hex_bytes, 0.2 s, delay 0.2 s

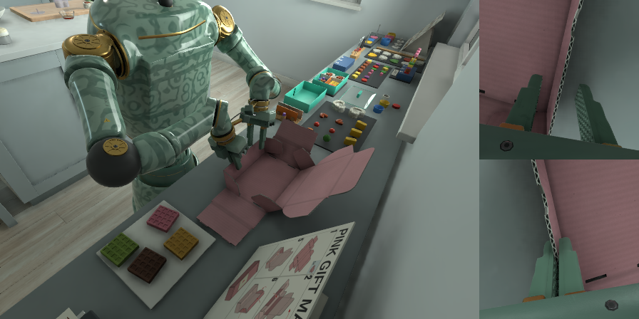R 37 563 590, 35 94 6, 78 -25 -57, 3. L 100 547 684, 3 94 -33, -78 23 58, 36. Base. Camera 1389, 5 67 74, 100 -8 0

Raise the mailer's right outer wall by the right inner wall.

800800800800800800FDA800800800800800800AC3800800800
